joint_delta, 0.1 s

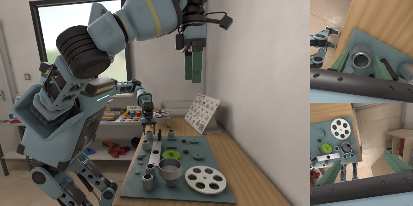R joints 155 34 -103 53 110 -115 20, 569 -348 494, 0 0 -100, 0 -100 0, 110. L joints 122 62 -122 128 -106 67 -12, 373 286 53, 0 0 -100, 99 16 0, 61. Torso joints 400. Base. Camera 486 -794 517, -6 98 -21, 100 5 -4

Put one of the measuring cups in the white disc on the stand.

L501501501501501501500474
